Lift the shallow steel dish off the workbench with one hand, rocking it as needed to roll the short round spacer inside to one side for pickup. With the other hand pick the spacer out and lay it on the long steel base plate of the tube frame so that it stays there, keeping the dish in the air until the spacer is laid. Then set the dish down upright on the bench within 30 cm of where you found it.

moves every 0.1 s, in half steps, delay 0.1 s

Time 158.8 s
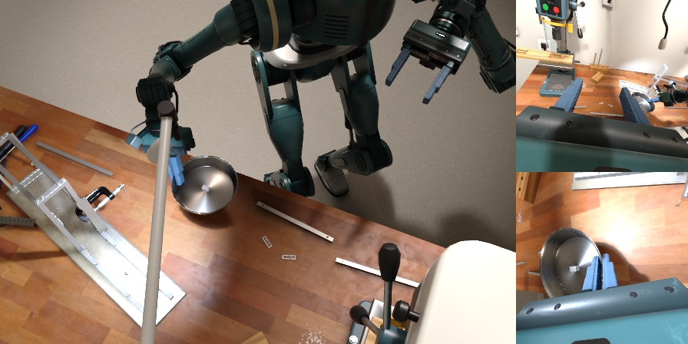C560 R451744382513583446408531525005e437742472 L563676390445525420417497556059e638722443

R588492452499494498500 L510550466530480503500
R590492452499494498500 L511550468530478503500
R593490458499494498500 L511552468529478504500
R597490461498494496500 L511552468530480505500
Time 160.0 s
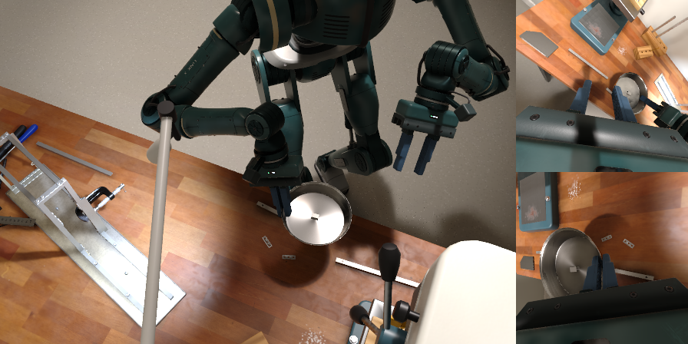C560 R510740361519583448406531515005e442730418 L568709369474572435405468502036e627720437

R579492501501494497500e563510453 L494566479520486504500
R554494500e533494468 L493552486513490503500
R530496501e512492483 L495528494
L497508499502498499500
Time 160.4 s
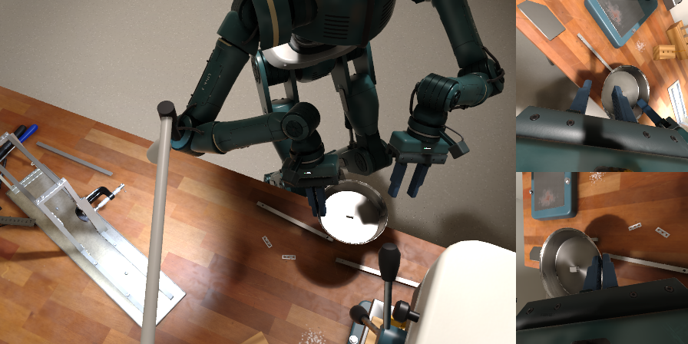C560 R528739361522583449406531511005e456733407 L567724364479582446407467485036e623722436

hold
hold
L493516499500502500492
L485534496
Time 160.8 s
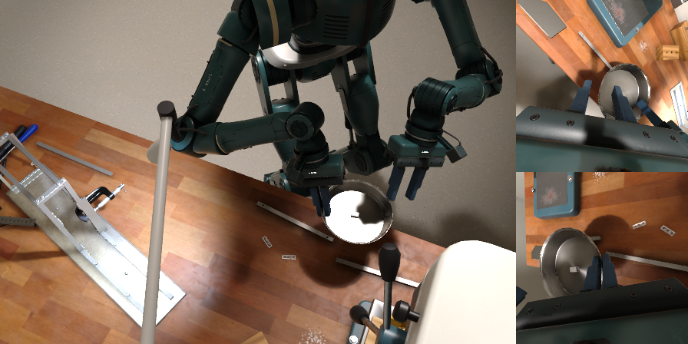C560 R531739361522583449406532511005e456732407 L567726363481583447407468483036e622722436

R500498500499500498500 L482544496
L484544495
L487540497
L490532498
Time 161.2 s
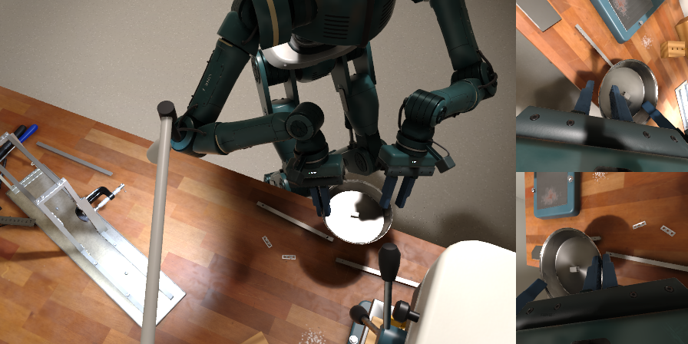C560 R531739361523583449406532511005e456732407 L563735362480583448407468484028e621726437

R500498500499500498500 L493518499
hold
hold
hold
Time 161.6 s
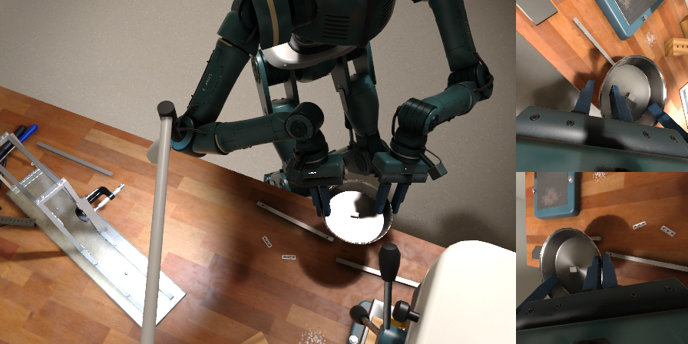C560 R531739361523583449406532511005e456732407 L562739362480583448407467484028e620728438

hold
L501500502500500500472
hold
hold
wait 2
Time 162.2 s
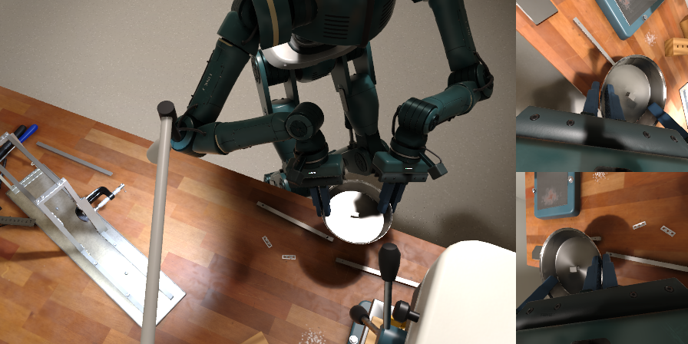C560 R531739361523583449406532511005e456732407 L562739362480583448407467484012e620728438

hold
L500500500
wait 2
R500498500500500500521
hold
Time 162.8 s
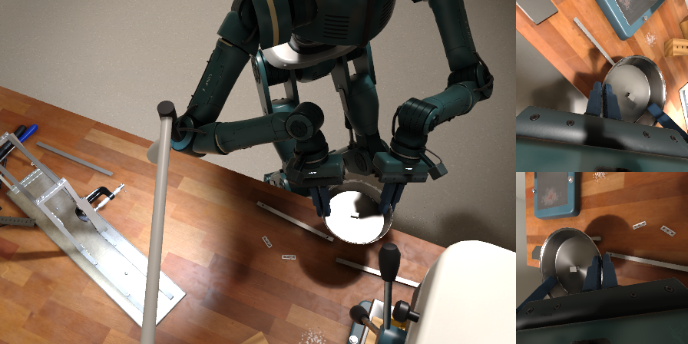C560 R531739361523583449406532511005e456732407 L562739362480583448407467483006e620728438

hold
hold
hold
hold
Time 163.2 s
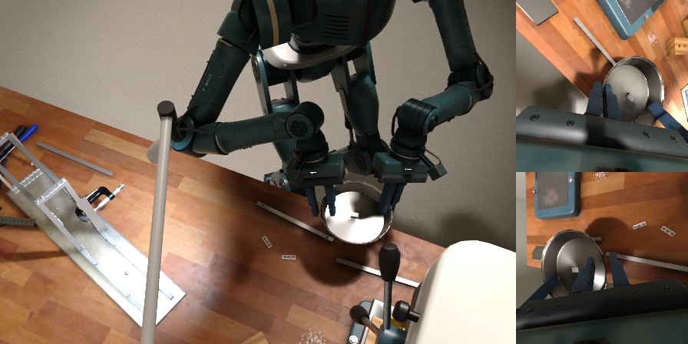C560 R531739361523583449406532511026e456732407 L562740362481583448407468484006e620728438

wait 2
R494484501500500500504e488482495
R487466502500498500500e480464488
R484450504498494501500e480460488 L500494500498500496500
R484446504498490501500 L500490500496500488500
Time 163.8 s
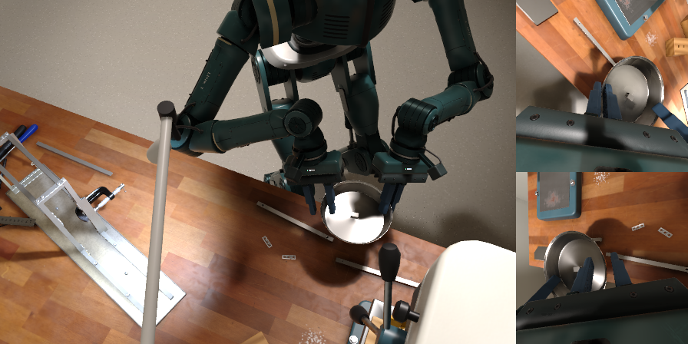C560 R529735361523583449406532510030e454728405 L562740362481583448407468484006e620728438

R488462504497480504500 L497486499495502480500
R496484504494472505500 L496484500494504474500e493468481
R500496504492470506500 L493480499492504470500e497452477
R503500505494470505500 L494478501492504470500e499444476
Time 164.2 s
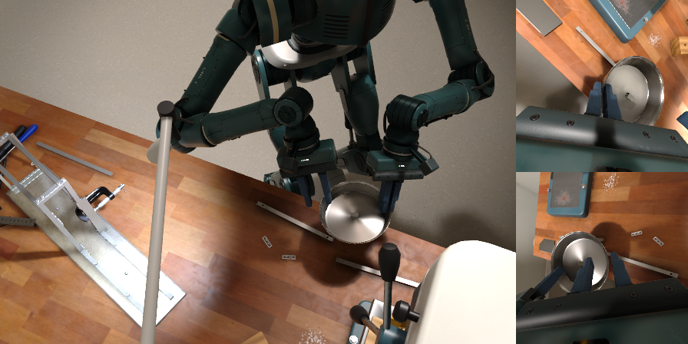C560 R527728362527582450405530499030e450723405 L562738362490583446403479485006e619723435

R504502504494468505500 L494478501490506471500e498444479
R504502503494468505500 L493482499491506473500e495446480
R502502504495468507500 L493484499492506475500e491446482
R503502505495470507500 L493486499494506479500e493448486
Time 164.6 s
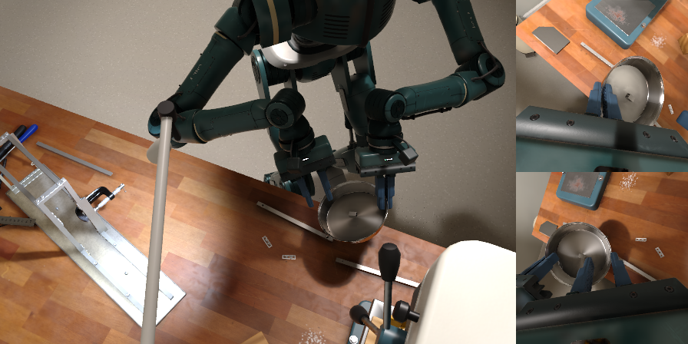C560 R528728363535581453407525473030e446721408 L560733362509579440401504490006e618711430

R503502505494470505500 L496488500494506483500e493462490
R503504505494468505500 L497492499496506488500e495474494
R501502506494468505500 L497494499497506495500
R501502506494470505500 L499498498497506499500
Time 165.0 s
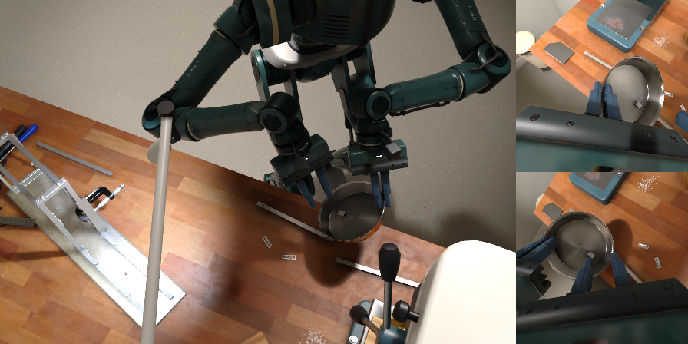C560 R528729364542581458415518450030e443720409 L559731361517575436402518494006e616702428

R501502506492470506500 L501498497499506503500
R503502505492468506500 L501500497503506505500
R503502505495468507500 L503502496502506508500
R503502505495470507500 L504504496502504513500
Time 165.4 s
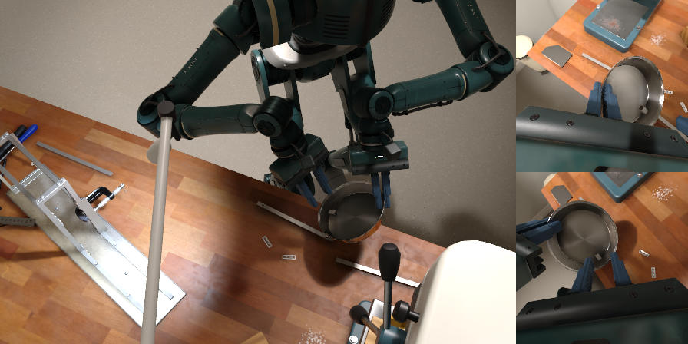C560 R528729365546581463426512433030e441718411 L559731361515575435402517498006e618702428

R501502506494470505500 L504506496506504517500
R501502506494468505500 L505508497508504521500
R501504506495470507500 L507510496509504522500
R504506504495472507500 L507510496508502521500
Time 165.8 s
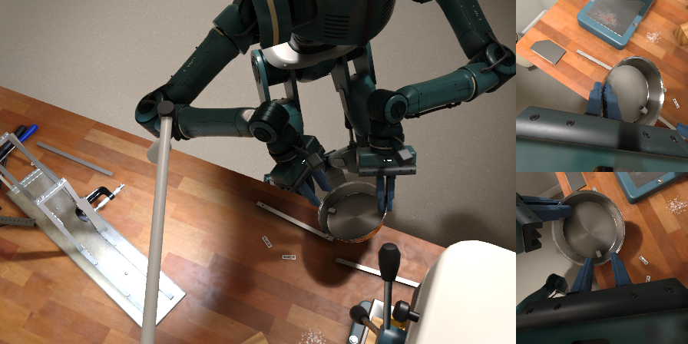C560 R529730366550582472446505416030e440717411 L560733360503579439400506503006e622705430

R508514503496480504500 L505508497506502517500
R513522498496488502500 L501504497504502512500
R510516497 L500500500501500506500
hold
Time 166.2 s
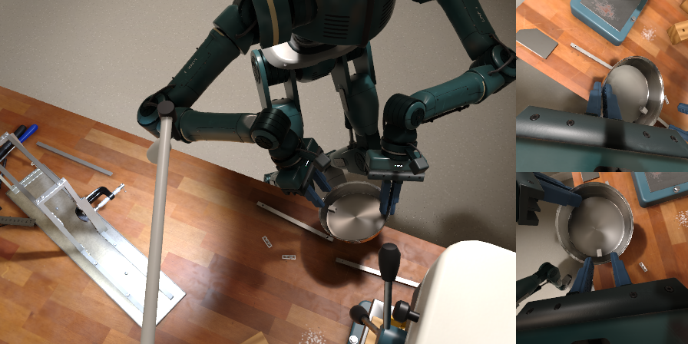C560 R530733367551583477460500409030e441718410 L561735359492582443400494504006e625708432

hold
L500498500
R500502500500500500489
R507508501503506501500
R515516499505512502500
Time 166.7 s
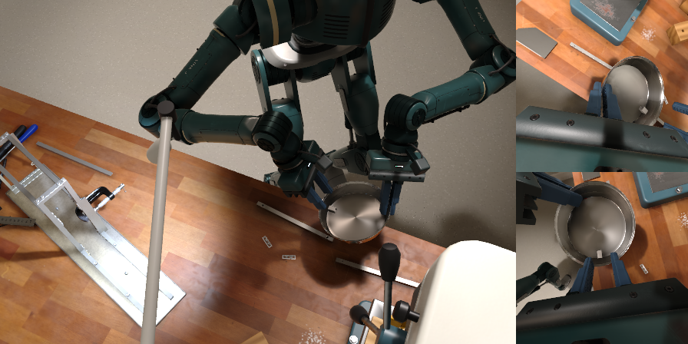C560 R531733366551583477460500408030e442719410 L561735359492582443400493504006e626708432

R523524497506514504500
R523530497504514504500
R519528497503510501500
R514526497
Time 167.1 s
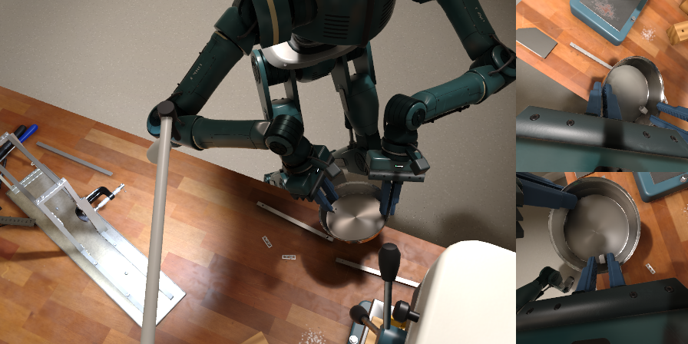C560 R535738366547585476451502413019e447722408 L561735359492582443400493504006e626708432

R511524495500502500500
R509520496
R505512497
R502504499
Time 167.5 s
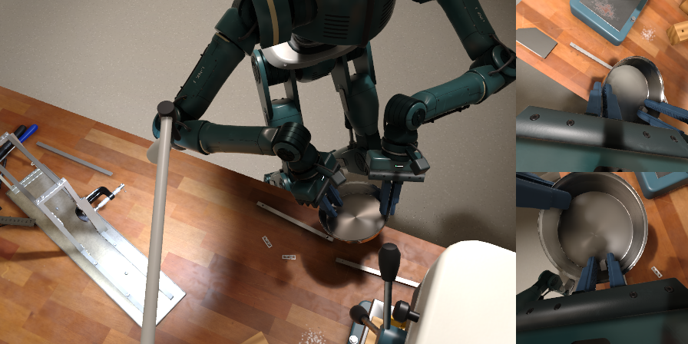C560 R538743365547585475449503414019e449725408 L561735359492582443400493504006e626708432

hold
hold
R500500500500500500481
hold
hold
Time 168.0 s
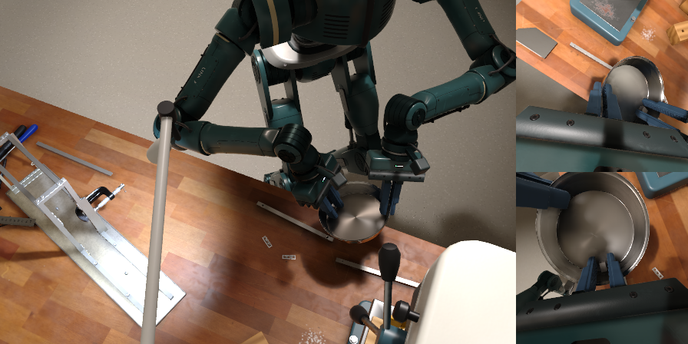C560 R538744365547585475449502414019e449725408 L561735359492582443400493504006e626708432

hold
hold
hold
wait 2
R499478503
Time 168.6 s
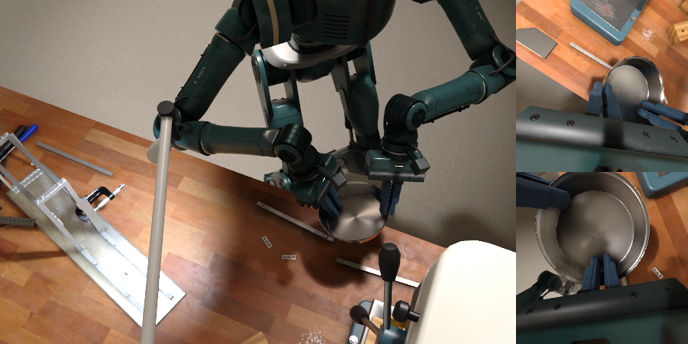C560 R538744365547585475449502414009e449725408 L561735359492582443400493504006e626708432

R496454502
R491438500
R483438497500506500500
R453464486497518499500
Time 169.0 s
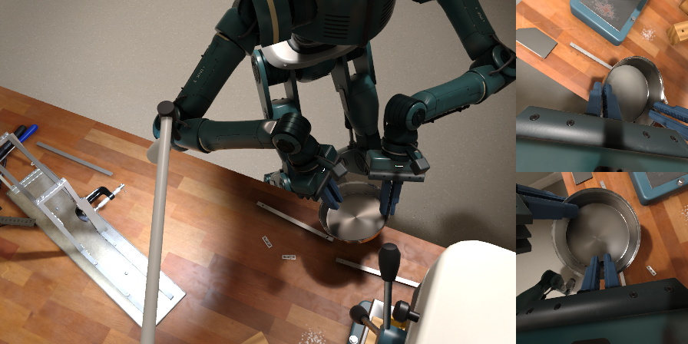C560 R536734365547585475449502414009e449722405 L561735359492582443400493504006e626708432

R421498472496530497500
R407520466496536497500
R404528465496538500500
R405530467496538500500
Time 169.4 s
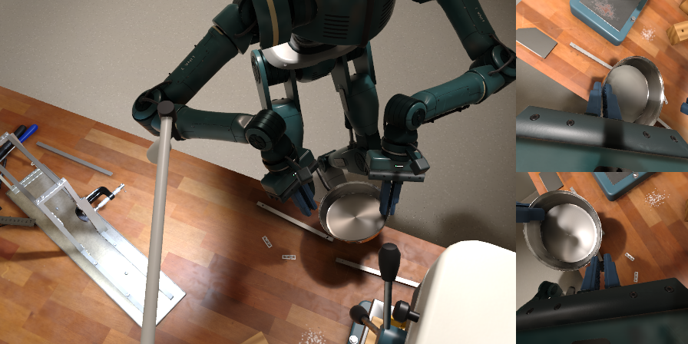C560 R520734359541583463431502428009e439716412 L561735359492582443400493504006e626708432

R404528465495538498500
R405526467496538500500
R406524469496538500500
R408522468497538499500
